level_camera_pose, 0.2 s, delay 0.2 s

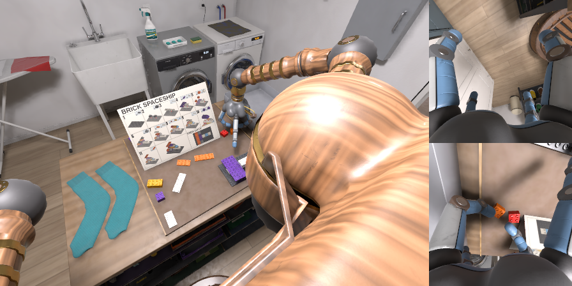R 107 739 765, 0 100 -1, -100 0 7, 36, tips 0 -28 163, 145 0 158, 0 28 163, -146 0 157. L -705 600 -109, 0 100 0, 65 0 76, 195, tips 0 110 179, 110 0 179, 0 -110 179, -110 0 179. Base. Head -50 48. Camera 1667, 0 75 66, 100 0 0
R527685441500600499400500507036t500500500i500500500m500500500r500500500 L324650223500600500565500576195t500500500i500500500m500500500r500500500 B500500500 E500500

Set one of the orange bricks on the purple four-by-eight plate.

R527686444500600500400500505036i501500499r500500501
